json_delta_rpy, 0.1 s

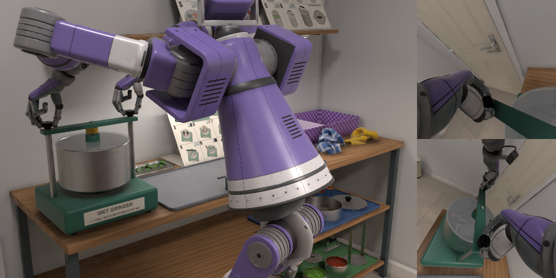R 470 -24 313, 0 0 -100, 55 83 -1, 23, tips 13 27 124, 24 67 125, 6 64 124, -10 40 60. L 527 240 313, -1 0 -100, -78 -63 0, 24, tips 16 -28 124, 24 -67 125, 6 -67 125, -10 -41 60. Base. Camera -653 978 610, 60 -76 -26, -78 -62 0

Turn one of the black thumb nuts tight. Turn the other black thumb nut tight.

{"right": {"rotation": {"roll": 0.0, "pitch": 0.1, "yaw": -8.0}, "grip": 0.08, "thumb": {"thumb_x": 0.0, "thumb_y": -2.1, "thumb_z": 0.5}, "middle": {"middle_x": 0.1, "middle_y": 2.1, "middle_z": 1.2}, "ring": {"ring_x": 0.0, "ring_y": 0.5, "ring_z": -1.6}}, "left": {"position": {"x": -0.5, "y": -0.5, "z": -0.2}, "rotation": {"roll": 0.0, "pitch": -0.1, "yaw": -7.9}, "grip": 0.10}}
